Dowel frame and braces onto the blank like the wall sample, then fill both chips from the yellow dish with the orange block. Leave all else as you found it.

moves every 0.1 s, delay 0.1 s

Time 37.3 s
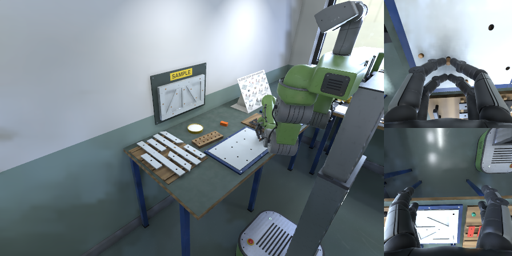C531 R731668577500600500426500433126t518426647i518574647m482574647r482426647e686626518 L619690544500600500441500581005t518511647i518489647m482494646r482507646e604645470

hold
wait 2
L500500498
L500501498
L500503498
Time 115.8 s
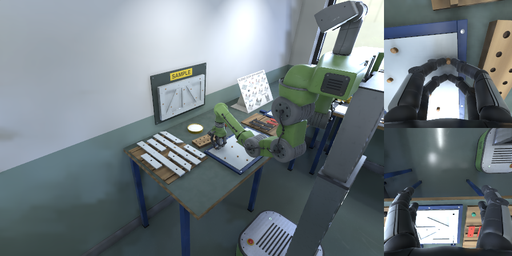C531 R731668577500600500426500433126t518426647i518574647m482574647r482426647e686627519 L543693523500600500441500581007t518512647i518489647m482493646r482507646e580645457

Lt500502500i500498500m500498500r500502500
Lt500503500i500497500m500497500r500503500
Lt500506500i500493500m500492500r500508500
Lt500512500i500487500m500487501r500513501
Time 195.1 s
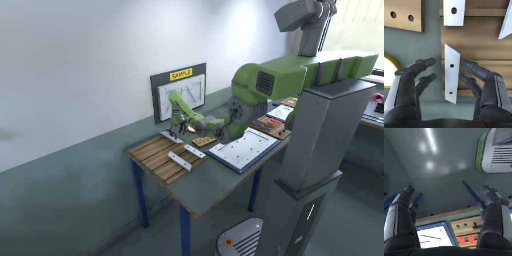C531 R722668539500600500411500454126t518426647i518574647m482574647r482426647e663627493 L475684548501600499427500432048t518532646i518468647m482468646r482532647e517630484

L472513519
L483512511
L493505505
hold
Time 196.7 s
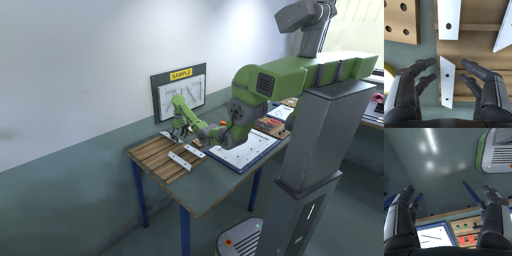C531 R722668538500600500411500454126t518426647i518574647m482574647r482426647e663627494 L484687536499600501428500431048t518532646i518468647m482468646r482532647e525643473

hold
L500500499
hold
L499498499
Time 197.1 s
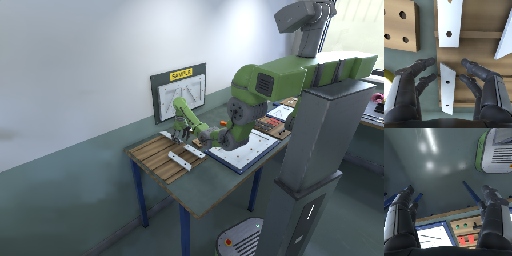C531 R722668539500600500411500454126t518426647i518574647m482574647r482426647e663627494 L485688535500600500428500431048t518532646i518468647m482468646r482532647e526644472

L497490501
L494484505
L484485515
L473491525
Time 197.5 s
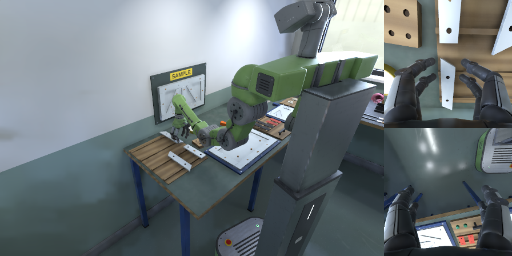C531 R722668538500600500411500454126t518426647i518574647m482574647r482426647e663627494 L482684538500600500428500431048t518532646i518468647m482468646r482532647e523640476

L467499531
L468507531
L474512524
L482512516
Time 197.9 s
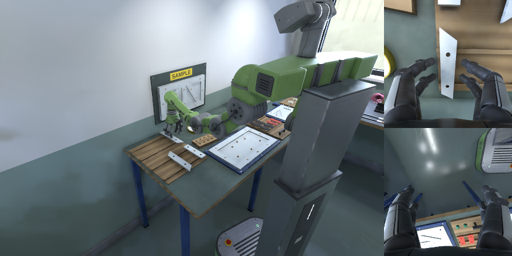C531 R722668539500600500411500454126t518426647i518574647m482574647r482426647e663627494 L470686551501600498428499431048t518532646i518468647m482468646r482532647e513627488

L491508508
hold
hold
hold
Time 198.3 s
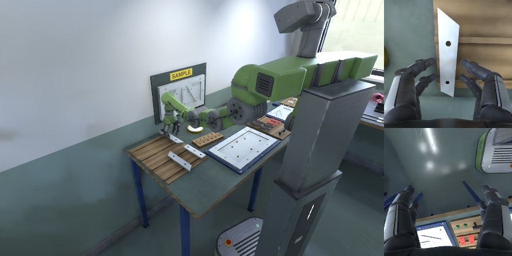C531 R722668538500600500411500454126t518426647i518574647m482574647r482426647e663627493 L467688553500600500428500431048t518532646i518468647m482468646r482532647e511624490

L502491496
L506484492
L517484482
L527492472
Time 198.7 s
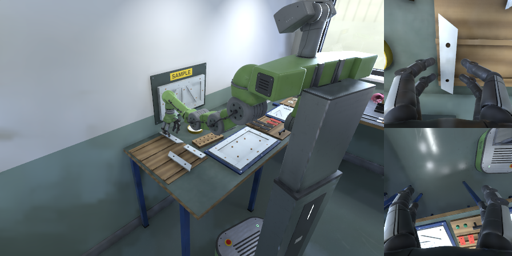C531 R722668539500600500411500454126t518426647i518574647m482574647r482426647e663627494 L470683550500600500428500431048t518532646i518468647m482468646r482532647e514629487

L533501466
L532507467
L525513473
L517515481
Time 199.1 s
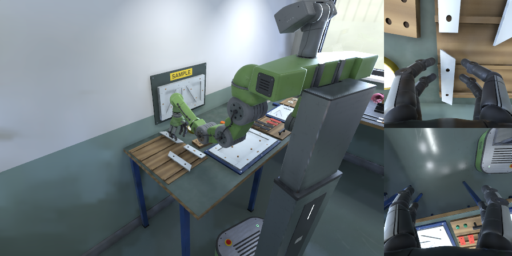C531 R722668538500600500411500454126t518426647i518574647m482574647r482426647e663627494 L482685538499600501428500431048t518532646i518468647m482468646r482532647e524642475

L509511490
hold
hold
hold
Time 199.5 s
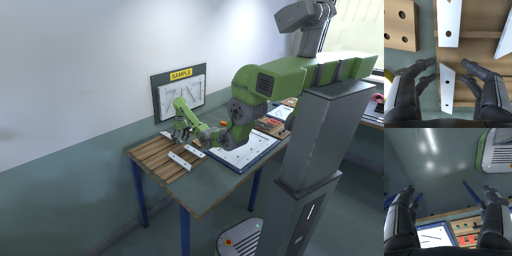C531 R722668539500600500411500454126t518426647i518574647m482574647r482426647e663627494 L485688535500600500428500431048t518532646i518468647m482468646r482532647e525644473

L498490501
L494483505
L484484515
L474491525
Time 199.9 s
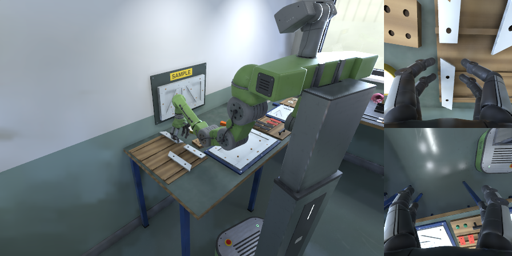C531 R722668538500600500411500454126t518426647i518574647m482574647r482426647e663627494 L482683538500600500428500431048t518532646i518468647m482468646r482532647e523640476

L468499531
L468507531
L475512524
L482512517
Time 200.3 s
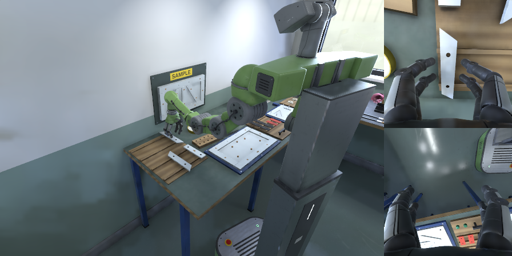C531 R722668539500600500411500454126t518426647i518574647m482574647r482426647e663627494 L470686551501600498428499431048t518532646i518468647m482468646r482532647e513628488

L491508508
hold
hold
hold
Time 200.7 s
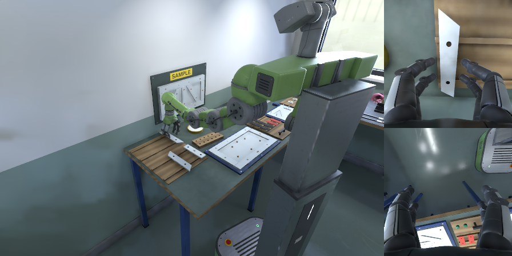C531 R722668538500600500411500454126t518426647i518574647m482574647r482426647e663627493 L468688553500600499428500431048t518532646i518468647m482468646r482532647e512625490

L502492496
L506484492
L516485482
L526492472
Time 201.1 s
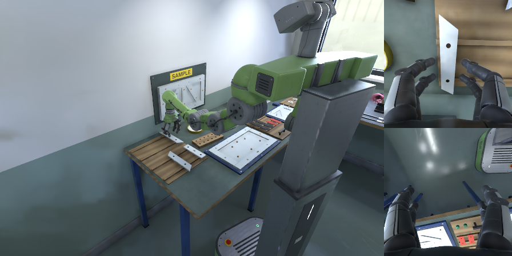C531 R722668539500600500411500454126t518426647i518574647m482574647r482426647e663627494 L470683550499600500428500431048t518532646i518468647m482468646r482532647e514629487

L532501466
L531507467
L525513473
L518515481
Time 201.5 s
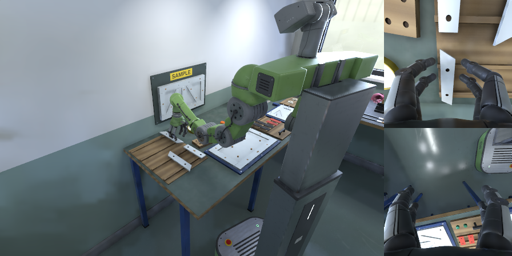C531 R722668538500600500411500454126t518426647i518574647m482574647r482426647e663627494 L482685538499600501428500431048t518532646i518468647m482468646r482532647e524642475

L509511490
hold
L500500499
hold
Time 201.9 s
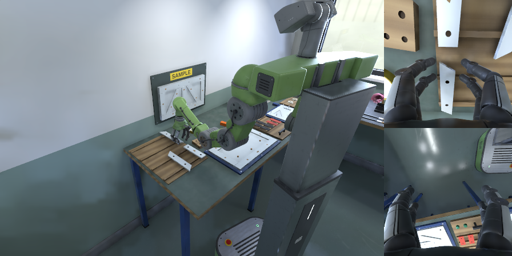C531 R722668539500600500411500454126t518426647i518574647m482574647r482426647e663627494 L484688535500600500428500431048t518532646i518468647m482468646r482532647e525644473

L500498499
L498491501
L494483505
L484484515
L474491525
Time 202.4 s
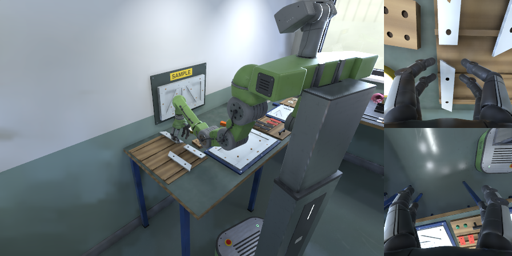C531 R722668538500600500411500454126t518426647i518574647m482574647r482426647e663627494 L483684537500600500428500431048t518532646i518468647m482468646r482532647e523640476

L468500531
L468507531
L474511524
L482512516
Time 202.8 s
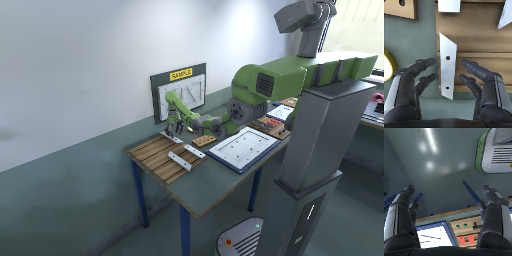C531 R722668539500600500411500454126t518426647i518574647m482574647r482426647e663627494 L471685550501600499428499431048t518532646i518468647m482468646r482532647e513628488

L491508508
hold
hold
L500500499
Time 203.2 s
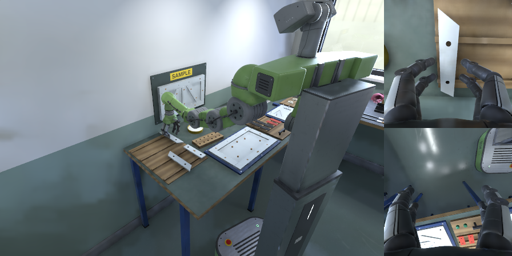C531 R722668538500600500411500454126t518426647i518574647m482574647r482426647e663627493 L467688553500600499428500431048t518532646i518468647m482468646r482532647e511625490

L500501499
L500506499
L500511499501499500500
L500513499
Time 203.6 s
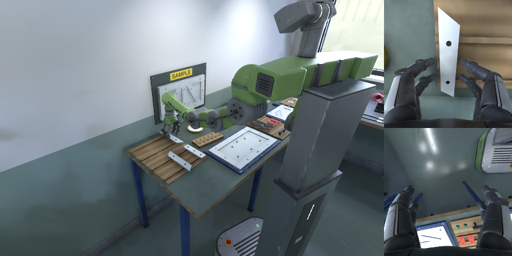C531 R722668538500600500411500454126t518426647i518574647m482574647r482426647e663627494 L468690553500600500428500431048t518532646i518468647m482468646r482532647e512625490

L500511499
L500507498
hold
L500500498
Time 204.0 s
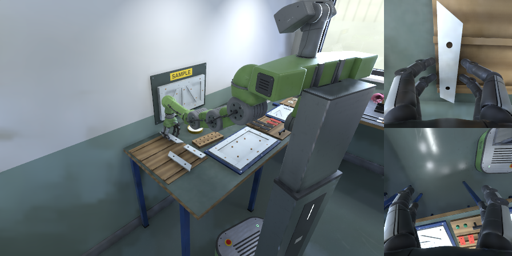C531 R722668538500600500411500454126t518426647i518574647m482574647r482426647e663627494 L467694553500600500428500430048t518532646i518468647m482468646r482532647e512626490

hold
L500499499t500498500i500503500m500503500r500497500
Lt500496500i500505500m500505500r500495500
Li500505500r500495500
Lt500496500i500505500m500505500r500495500
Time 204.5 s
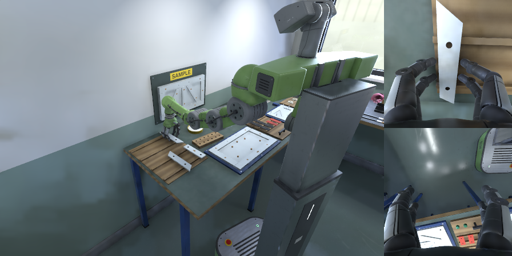C531 R722668538500600500411500454126t518426647i518574647m482574647r482426647e663627494 L467694553500600501428500430042t518530646i518471647m482471646r482529647e511626490

Lt500496500i500505500m500505500r500495500
Lt500496500i500505500m500505500r500495500
Lt500501500i500501500m500501500r500499500
Lt500494498i500511497m500510497r500489497
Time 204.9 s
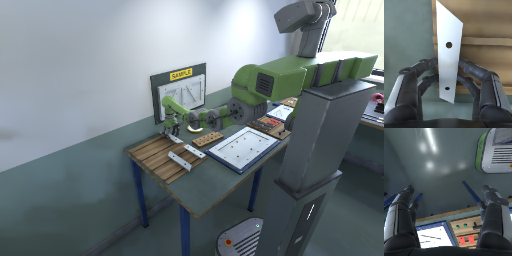C531 R722668538500600500411500454126t518426647i518574647m482574647r482426647e663627494 L467694553500600501428500430036t518527646i518474647m482474647r482526647e511626490

Lt500487496i500520493m500520493r500479493
Lt500481494i500527490m500527490r500472489
L500497499
L500488499i500525490
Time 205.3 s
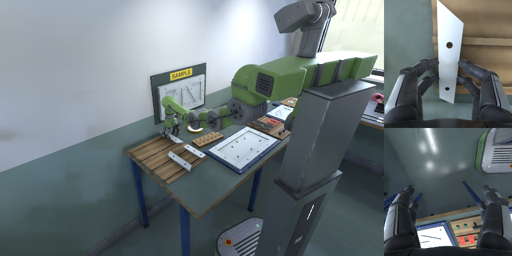C531 R722668538500600500411500454126t518426647i518574647m482574647r482426647e663627494 L467694553500600500428500430032t518525646i518476646m482476646r482525646e511626490

L503478498
L517474497500498500500
L533477497500496500500
L546486497500495500500
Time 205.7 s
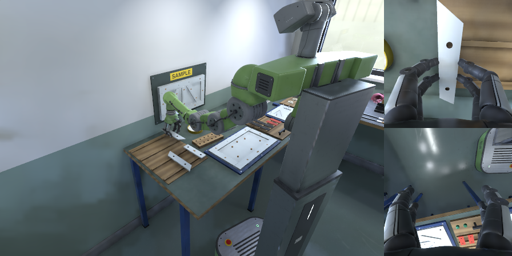C531 R722668538500600500411500454126t518426647i518574647m482574647r482426647e663627494 L474685553500600501430500428032t518525646i518476646m482476646r482525646e516630488

L554494497499494499500
L557499496499493499500
L556499496499493499500
L556499496499494499500
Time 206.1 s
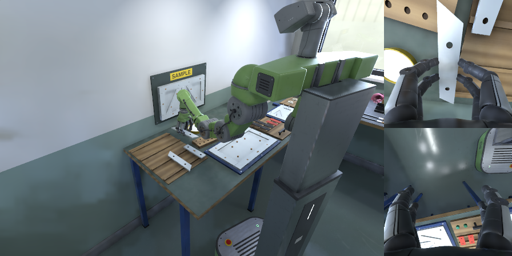C531 R722668539500600500411500454126t518426647i518574647m482574647r482426647e663627494 L496683551499600501437500422032t518525646i518476646m482476646r482525646e528639483

L556499496500494499500
L556500496500493499500
L556500496499493499500
L556499496499493499500
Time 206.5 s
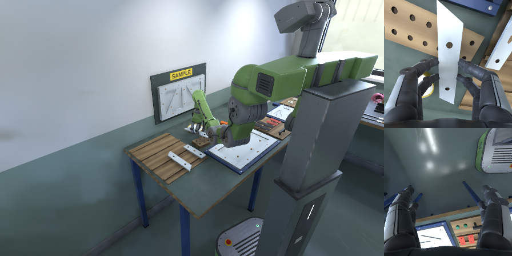C531 R722668538500600500411500454126t518426647i518574647m482574647r482426647e663627494 L519683550500600501445501417032t518525646i518476646m482476646r482525646e539644479

L556499496499493500500
L556499496500494500500
L556499496500494499500
L555499496500494499500
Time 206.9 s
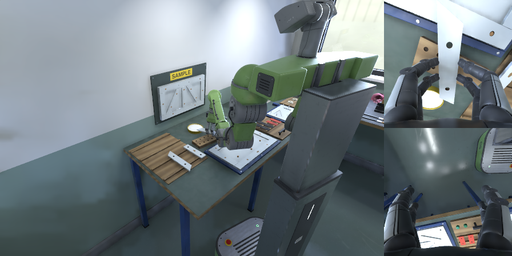C531 R722668539500600500411500454126t518426647i518574647m482574647r482426647e663627494 L542683548499600501453500412032t518525646i518476646m482476646r482525646e549647476

L555499496500493499500
L555499496500493499500
L555499496500494499500
L555499496500494499500
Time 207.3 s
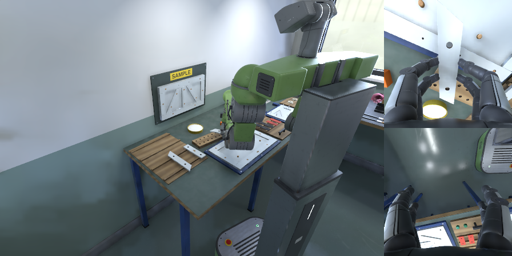C531 R722668539500600500411500454126t518426647i518574647m482574647r482426647e663627494 L565683547499600500461500408032t518525646i518476646m482476646r482525646e558648475

L555499496500494499500
L555499496500493499500
L555501496500493499500
L552506496500494499500
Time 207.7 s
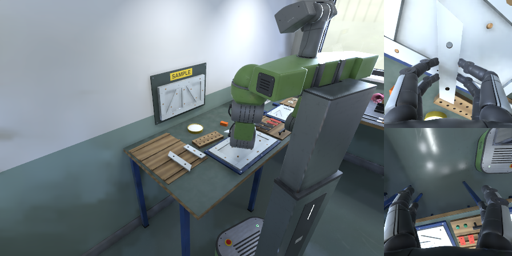C531 R722668539500600500411500454126t518426647i518574647m482574647r482426647e663627494 L588683546500600500471500404032t518525646i518476646m482476646r482525646e567648477

L547510496500496499500
L534515497
L520518497501499499500
L508513498
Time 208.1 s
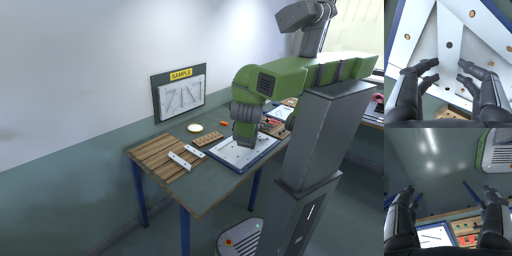C531 R722668539500600500411500454126t518426647i518574647m482574647r482426647e663627493 L604689544500600500475499403032t518525646i518476646m482476646r482525646e574649477

hold
hold
hold
hold
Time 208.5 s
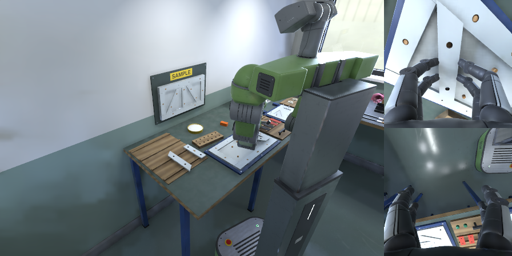C531 R722668539500600500411500454126t518426647i518574647m482574647r482426647e663627493 L604690544500600500475500403032t518525646i518476646m482476646r482525646e574650477

hold
L499500499
L499501500500499500500
L499502500
L499502499
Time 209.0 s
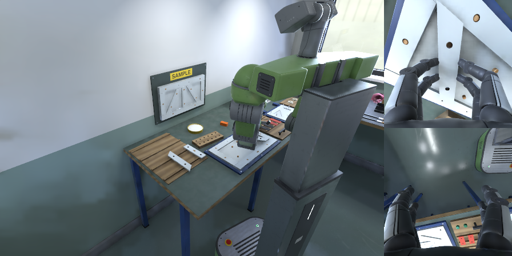C531 R722668539500600500411500454126t518426647i518574647m482574647r482426647e663627493 L604691545500600500475500403032t518525646i518476646m482476646r482525646e574650477

L499503498
L499504498
L500503499
hold
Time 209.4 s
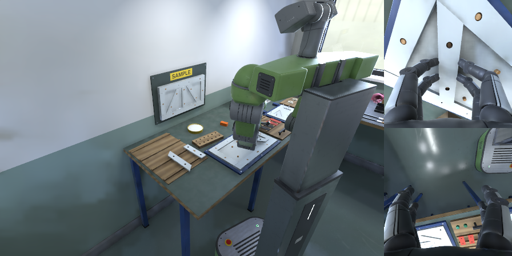C531 R722668538500600500411500454126t518426647i518574647m482574647r482426647e663627493 L604693545500600500475500403032t518525646i518476646m482476646r482525646e573650476

L500500499
hold
L499500499500500500500
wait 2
L499500499500500500500t500488496i500518494m500518494r500481494
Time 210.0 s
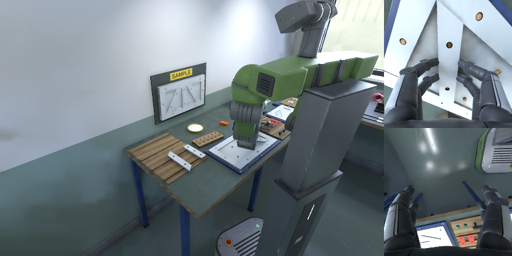C531 R722668538500600500411500454126t518426647i518574647m482574647r482426647e663627493 L604693545500600500476500403032t518525646i518476646m482476646r482525646e573650477

Lt500496499i500505499m500505499r500494499
Lt500501500i500499500m500499500r500501500
Lt500501500i500499500m500499500r500501500
L500500498t500502500i500499500m500499500r500502500
Lt500502500i500498500m500498500r500502500
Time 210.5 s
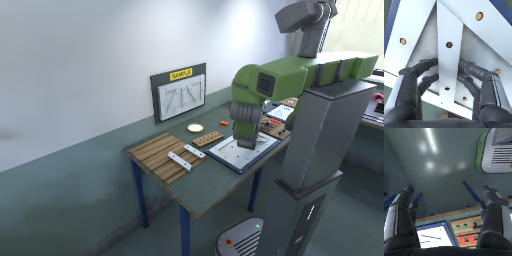C531 R722668538500600500411500454126t518426647i518574647m482574647r482426647e663627493 L604693545500600500476500403036t518527646i518475646m482474646r482526646e573650477

Lt500505500i500493500m500494500r500506500
Lt500505500i500492500m500493500r500507500
Lt500503500i500492500m500493500r500507500
Li500494500m500495500r500505500
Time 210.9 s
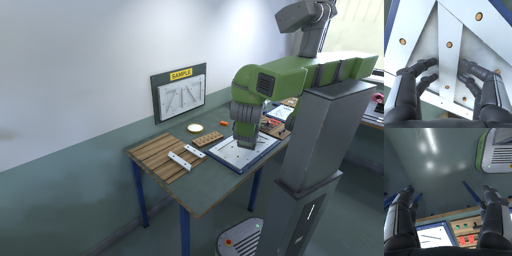C531 R722668539500600500411500454126t518426647i518574647m482574647r482426647e663627494 L604693545500600500476500403047t518532646i518469646m482469646r482532646e573650477

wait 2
Lm500499501
Li500499501
Li500501501r500500501
L499497499i500503500r500498500
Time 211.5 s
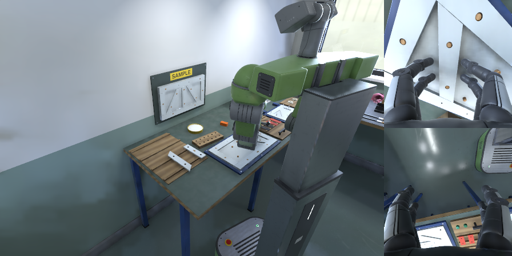C531 R722668538500600500411500454126t518426647i518574647m482574647r482426647e663627494 L604693545500600500475500403052t518532646i518464647m482466647r482535647e573650477

L499487499m500500501
L500474499m500501500r500498500
L500467499m500502499
L500468499
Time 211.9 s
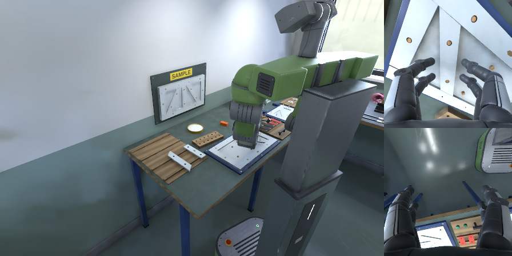C531 R722668539500600500411500454126t518426647i518574647m482574647r482426647e663627494 L604684545500600500476500403049t518532646i518467646m482466647r482533647e574648478

L500479499
hold
hold
hold
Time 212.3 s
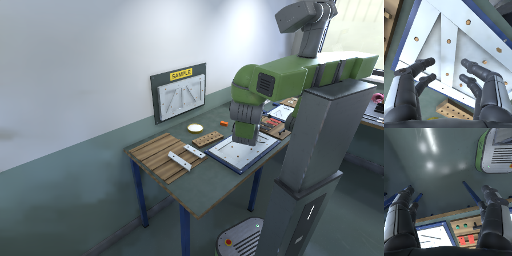C531 R722668538500600500411500454126t518426647i518574647m482574647r482426647e663627493 L604679545500600500475500403049t518532646i518467646m482467646r482533647e575645479

B499500500
B490497499
B478493498
B470491498
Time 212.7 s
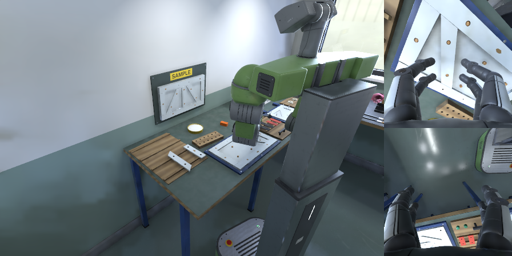C531 R724668536500600499411500454126t518426647i518574647m482574647r482426647e666627490 L606680543501600499475499403049t518532646i518467646m482467646r482533647e578645476

B474492498
hold
hold
L492502506
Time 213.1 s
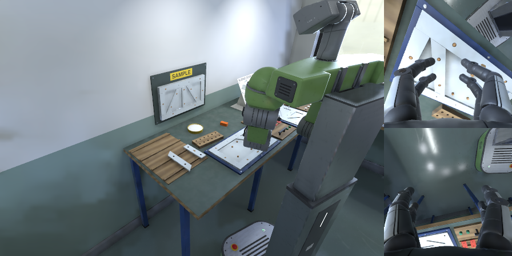C531 R732668528499600501411499454126t518426647i518574647m482574647r482426647e672627485 L614678535499600501475500403049t518532646i518467646m482467646r482533647e583645471

hold
hold
hold
hold
